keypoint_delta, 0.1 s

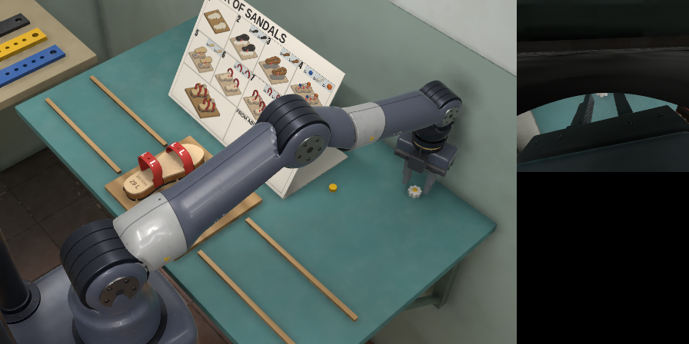R 334 1142 991, 0 100 0, 83 0 -56, 37. Base. Camera 1176, 0 75 67, 100 0 0

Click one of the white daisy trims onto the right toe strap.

R499500501 B500500500
